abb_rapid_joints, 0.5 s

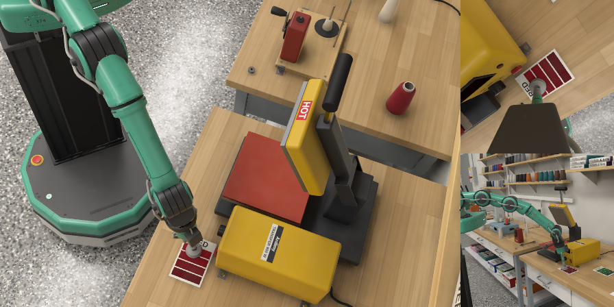R joints -10 90 4 38 10 39 -10, 665 133 -3, 16 13 -98, 22 -97 -10, 0. Torso joints 867. Camera 1021 -45 1206, -41 27 -87, 42 90 8
MoveAbsJ [-9.7,89.7,4.1,37.7,9.7,38.6,-9.8], vmax, fine, tool0;
g_MoveTo 0.0;
Set_torso [867.1];

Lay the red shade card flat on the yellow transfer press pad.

MoveAbsJ [-7.8,74.3,11.4,52.5,12.4,31.9,-14.5], vmax, fine, tool0;
